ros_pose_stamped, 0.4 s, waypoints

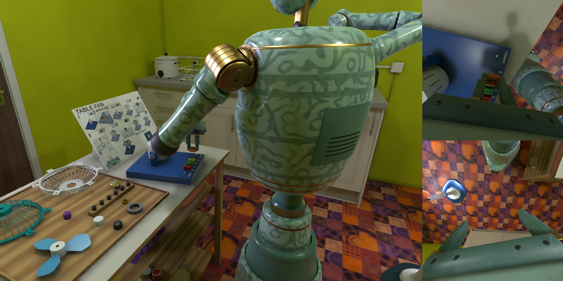R 234 -399 402, 0 0 -100, 57 82 1, 110. L 400 198 96, 0 -1 -100, -64 -77 1, 26. Base. Camera -585 618 573, 82 -42 -38, -46 -89 0
right_pose: {position: {x: 0.2344, y: -0.3994, z: 0.4018}, orientation: {x: 0.297, y: 0.955, z: 0.002, w: 0.002}}
right_gripper: {position: 0.1100}
left_pose: {position: {x: 0.3996, y: 0.1975, z: 0.0956}, orientation: {x: 0.940, y: -0.341, z: 0.003, w: 0.005}}
left_gripper: {position: 0.0256}
base: {forward: 0.0000, left: 0.0000, turn_left: 0.000}

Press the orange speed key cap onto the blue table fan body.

right_pose: {position: {x: 0.2345, y: -0.3996, z: 0.4015}, orientation: {x: 0.297, y: 0.955, z: 0.003, w: 0.002}}
left_pose: {position: {x: 0.3990, y: 0.1964, z: 0.0861}, orientation: {x: 0.940, y: -0.340, z: 0.003, w: 0.004}}
left_gripper: {position: 0.0000}
base: {forward: 0.0000, left: 0.0001, turn_left: 0.000}
